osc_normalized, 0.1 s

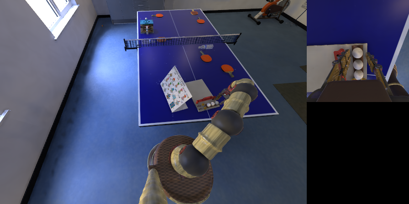R 564 -554 70, 0 0 -100, -98 -21 0, 53. Base. Head -3 60. Camera 45 180 1039, 49 -2 -87, -5 -100 0

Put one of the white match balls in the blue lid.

[0.003, 0.000, -0.016, 0.000, 0.000, 0.000, 0.20, 0.000, 0.000, 0.000, 0.000, 0.000]
